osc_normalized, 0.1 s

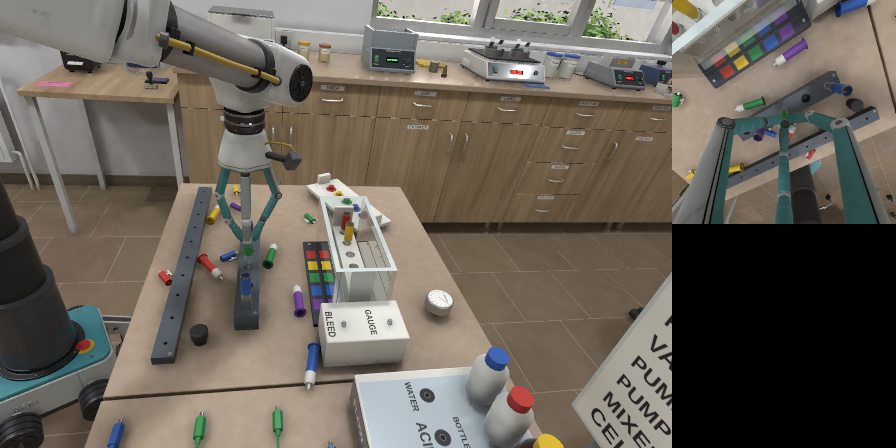R 397 -436 103, 0 0 -100, -100 -4 0, 10, tips 0 -10 198, 11 6 199, -11 6 199. Base. Camera 151 -961 526, 54 63 -55, 80 -59 10

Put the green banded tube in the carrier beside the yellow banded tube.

[0.001, -0.004, 0.028, 0.000, 0.000, 0.000, 1.00, 0.000, 0.000, 0.000, 0.000, 0.000, 0.000, 0.000, 0.000, 0.000, 0.000, 0.000, 0.000]
